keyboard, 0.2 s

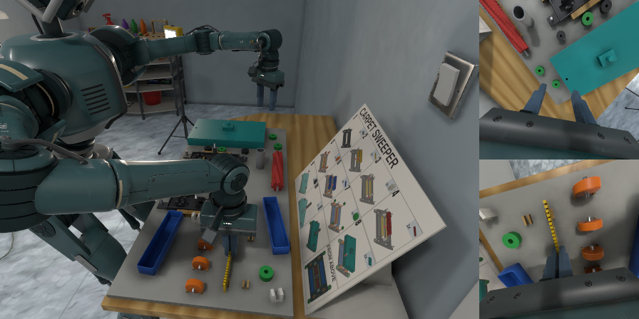R -22 507 405, 0 100 0, -99 0 12, 3. L 91 381 919, 0 100 0, -62 0 79, 49. Base. Camera 543, 0 55 83, 100 0 0

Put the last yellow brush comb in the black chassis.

R> r10 w1 x3
